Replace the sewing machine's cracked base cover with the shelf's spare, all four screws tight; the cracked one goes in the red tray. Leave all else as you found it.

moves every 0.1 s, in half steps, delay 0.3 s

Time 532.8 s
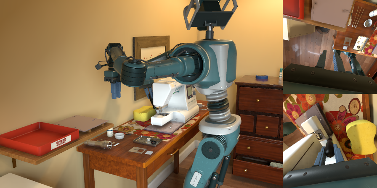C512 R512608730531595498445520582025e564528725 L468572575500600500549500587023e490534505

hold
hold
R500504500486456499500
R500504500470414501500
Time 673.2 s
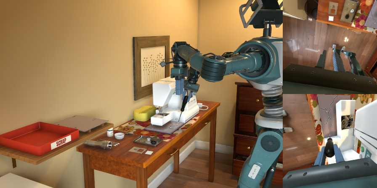C512 R567609712475595518406472518025e644544741 L543572591500600500550500586023e565533521

R500504500526396480500
R498504500526396480500
R500504502526396482500e494476499
R500504502526396482500
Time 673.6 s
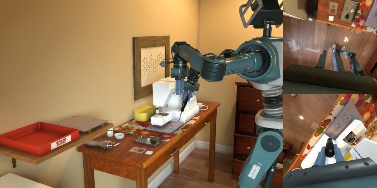C512 R568609712475595518419489443025e643539741 L543572591500600500550500586023e565533521

R500504502526398482500
R498504502526398482500
R498504502526396480500
R498504500526396480500e489476495 Le500500498
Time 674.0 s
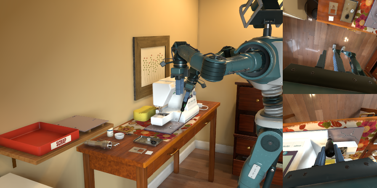C512 R568609712475595518483513402025e641534741 L543572591500600500550500586023e565533521

R500504500526398482500
R500504502526398482500
R498504502526398482500
R498504502526398480500
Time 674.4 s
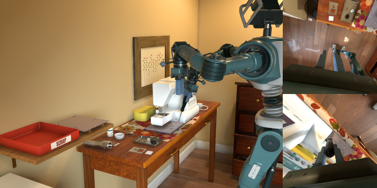C512 R568609712475595518557529424025e640529740 L543572591500600500550500586023e565533521

R498504500526396480500e491478493
R498504500526396482500
R498504500526398482500
R498504500526398482500
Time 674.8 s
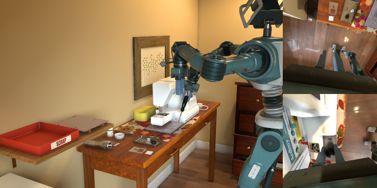C512 R567609712475595517596527492025e639525739 L543572591500600500550500587023e565533521

R498504500526398482500e489480491
R498504500526396482500
R498504500526396482500
R498504500526398482500
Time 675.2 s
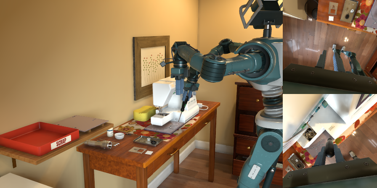C512 R567609712475595517581511558025e638523738 L543572591500600500550500586023e565533521

R498504500526398482500
R498504500526398482500
R498504500526404482500e489486489
R498500500517440488500
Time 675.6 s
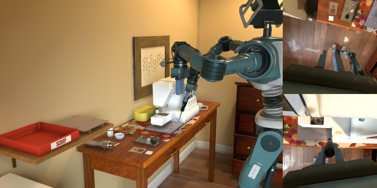C512 R567609712475595517507484598025e636518736 L543572591500600500550500586023e565533521

R498496502504486498500
R500496502491540509500
R500496500479580516500
R500500500474598518500e505510506
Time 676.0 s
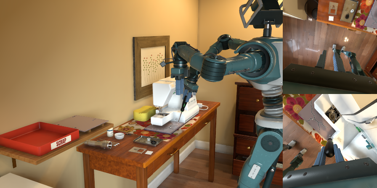C512 R567609712475595517453472584025e635516735 L542572591500600500550500587023e565533521

R500500500474602520500
R500498500474604520500
R500500500474602518500
R500500500472602519500
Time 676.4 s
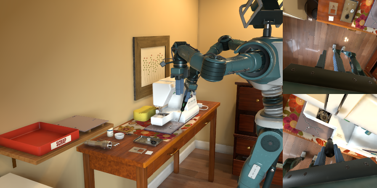C512 R567608712475595517511485598025e636518737 L542572591500600500550500587023e565533521

R500500500474602520500e507510505
R502500502474602520500
R500498500474602518500
R500500500472604519500
